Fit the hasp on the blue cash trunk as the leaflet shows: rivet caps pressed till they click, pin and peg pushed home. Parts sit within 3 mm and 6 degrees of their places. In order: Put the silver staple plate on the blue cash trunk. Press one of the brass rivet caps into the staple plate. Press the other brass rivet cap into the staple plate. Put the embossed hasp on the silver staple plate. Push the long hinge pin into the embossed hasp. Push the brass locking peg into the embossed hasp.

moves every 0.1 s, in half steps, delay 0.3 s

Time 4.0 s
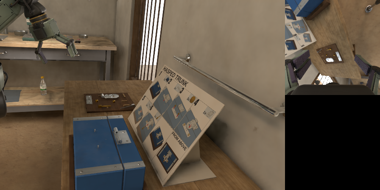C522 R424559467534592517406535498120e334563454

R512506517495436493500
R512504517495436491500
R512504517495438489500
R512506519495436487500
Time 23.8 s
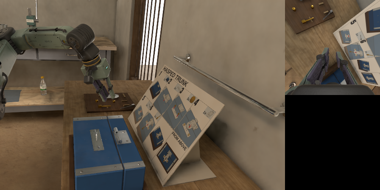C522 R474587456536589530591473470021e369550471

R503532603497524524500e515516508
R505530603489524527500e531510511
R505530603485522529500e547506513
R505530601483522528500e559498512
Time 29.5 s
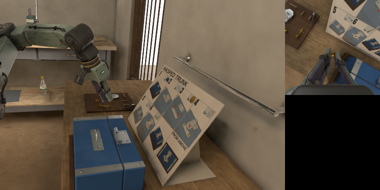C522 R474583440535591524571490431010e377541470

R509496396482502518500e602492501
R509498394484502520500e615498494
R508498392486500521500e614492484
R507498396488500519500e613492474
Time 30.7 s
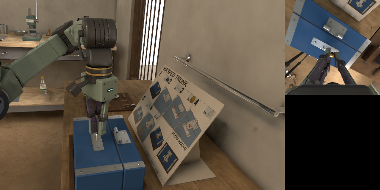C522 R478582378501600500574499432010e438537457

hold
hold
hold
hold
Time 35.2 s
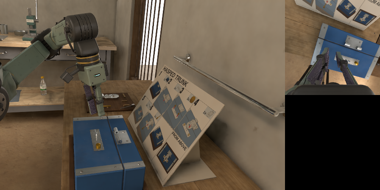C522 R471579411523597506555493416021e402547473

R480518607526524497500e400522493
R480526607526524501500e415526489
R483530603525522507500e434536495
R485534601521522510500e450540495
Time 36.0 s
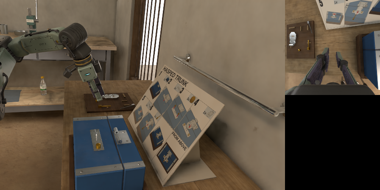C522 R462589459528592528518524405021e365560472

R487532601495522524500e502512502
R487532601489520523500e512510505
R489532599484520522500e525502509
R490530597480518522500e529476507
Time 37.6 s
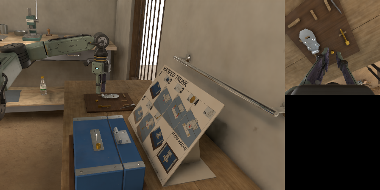C522 R455605512500600500478500402021e374562475

hold
R494516501
R488530503
R483538504
R485538504
R490534503
R496528500500502500500e494510499
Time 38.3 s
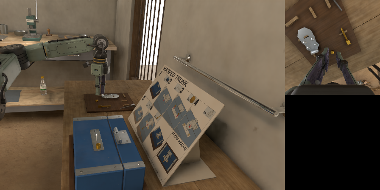C522 R453610512500600500478500402021e372565475

R498522500e496506500
R498518500e498504500
R500512500
R500504500
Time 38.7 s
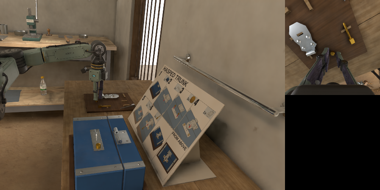C522 R451616513500600500477500403021e370568474

hold
hold
R500500500500500500479
hold
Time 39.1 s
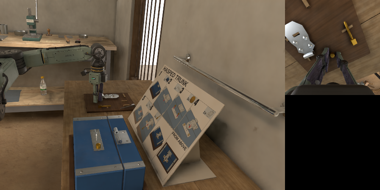C522 R451618513500600500477500403021e370569474

hold
hold
hold
hold
hold
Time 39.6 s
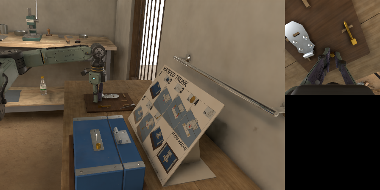C522 R451618513500600500477500403011e370569474

hold
hold
hold
R500482500
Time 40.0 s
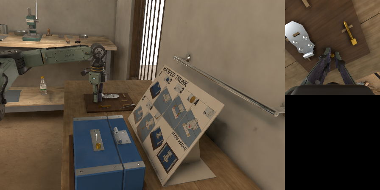C522 R451618513500600500477500403011e370569474

R501464494
R505458470508502497500
R508462447517504492500
R510464425524508486500e452486483
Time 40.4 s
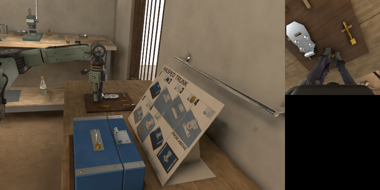C522 R451614512500600500478500403010e370567474

R511466413526510485500e450486481
R512466405526510483500e454484479
R512464405526510483500e462488482
R512466407520512486500e477494489
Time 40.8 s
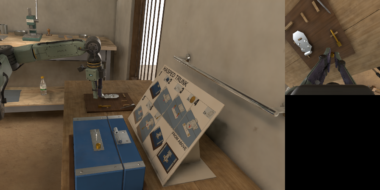C522 R453606497509598517473519405010e361564471

R514464403515514488500e491486493
R516464403511514489500e500482498
R516464405505516492500e510482503
R516462405498516498500e523474509
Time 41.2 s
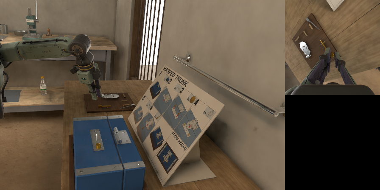C522 R456598474523591533468539414010e355561468

R518462403494516501500e539468512
R519460401489516505500e551462514
R519460401485516508500e561458513
R520462406483516510500e567460511
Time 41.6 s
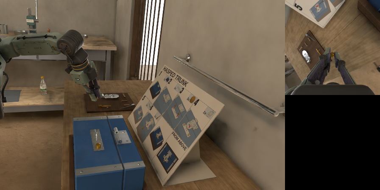C522 R459590455529591531460540418010e360555469

R522464404482516514500e579458511
R523470400482516518500e590454506
R523478396482516518500e595454498
R523488396482514520500e599458493
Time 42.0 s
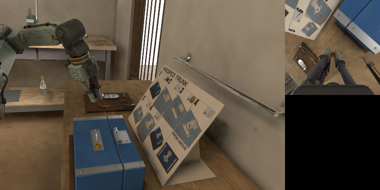C522 R463582434525595518448528419010e374546471

R523494396484512520500e606460485
R523500402488512519500e614484488
R520506410492510519500e618500487
R515520437495506513500
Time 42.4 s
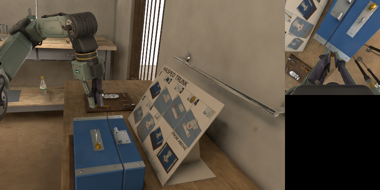C522 R468579412511599505437511423010e396536469

R508528461497504510500
R504524480
R503514490
R500506496
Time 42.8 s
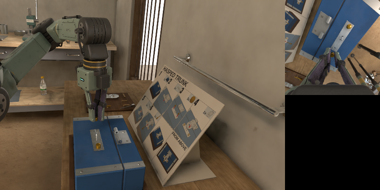C522 R471583398500600500433501426010e415536467

R500502500
hold
hold
hold
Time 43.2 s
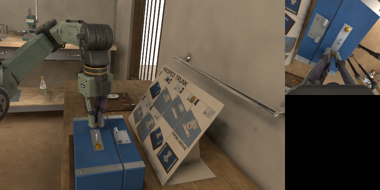C522 R472585396500600500432500426010e416536467

R498506500
R498514500500502500500
R498516500
R500512500
R500510500
R500512500
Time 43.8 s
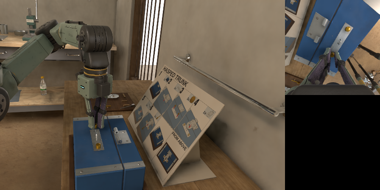C522 R471587396500600500432500427010e416537467

R500512500
R500512500
R500512500
hold
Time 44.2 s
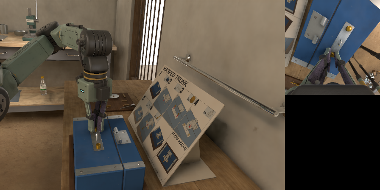C522 R471589396500600500432500427010e416538467

R500506500
R500502500
R500498500
R500496500
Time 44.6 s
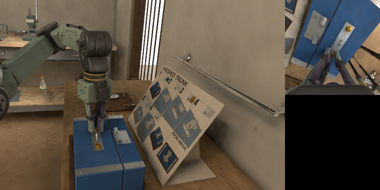C522 R471589396500600500432500427010e417538467

hold
hold
R500500500
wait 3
R500500500500500500510
R500500500500500500505
hold
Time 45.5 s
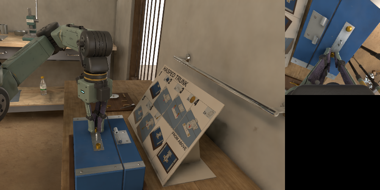C522 R471589396500600500432500427010e417539468

hold
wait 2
R500492500
R500474500
R499460508500500498500
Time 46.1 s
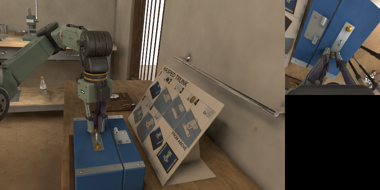C522 R471589396500600500432500427016e417539468

R495456528503502494500
R492464551503506490500
R487480579506510485500e425530526
R486496597510512483500e410544529
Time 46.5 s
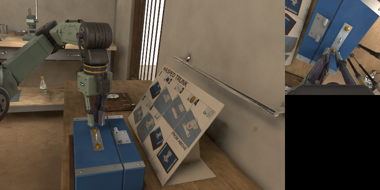C522 R471582399502600500431502427016e414537468

R485502601514512481500e403538520
R485504605518512482500e390522508
R485510603522512484500e397520501
R485516601524514486500e400516491
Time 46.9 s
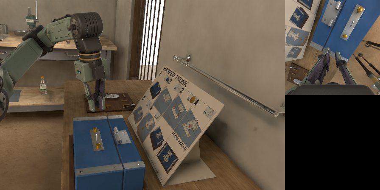C522 R468579421517598507426518435016e395546473

R485524601525514489500e407518486
R485526599527514493500e423530490
R487528599526514497500e441538492
R489528599524514499500e449540490
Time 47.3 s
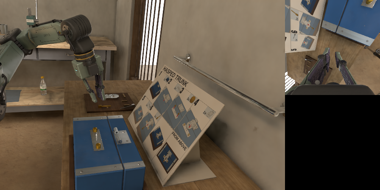C522 R465583441527594520423533445016e373550472

R488528597522512502500e453536491
R487528599517512508500e465530492
R490526597513512511500e477520493
R491526600509512513500e484518496
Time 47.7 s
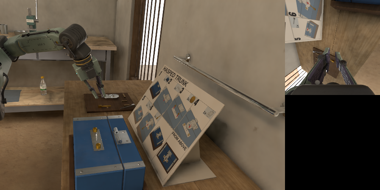C522 R462589462530589533418542460016e361559470

R491526600500512516500e498510500
R491526600492514519500e512506505
R493524598486514521500e523502511
R493524600482512520500
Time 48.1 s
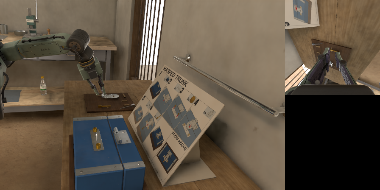C522 R459594484524591535411535470016e357563469

R493524600478512520500
R494524594476512516500
R494522590476510514500e557500516
R494520578481508510500e557492514
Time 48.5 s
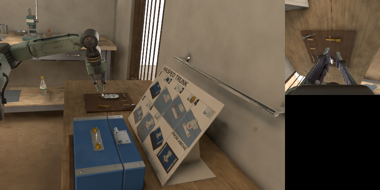C522 R457600508512598516404515477016e365564472

R497514562487506507500
R497512542493504505500
R499506524498502502500
R500504514
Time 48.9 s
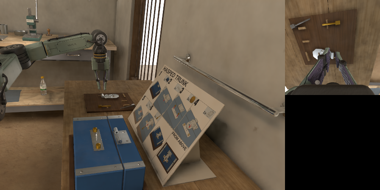C522 R456604523506600503402507481016e377564475

hold
hold
hold
hold
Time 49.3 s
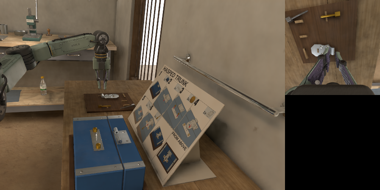C522 R455605527505600501402506481016e379564476

hold
R502514504
R501530510
R499540512
R499538510500498500500
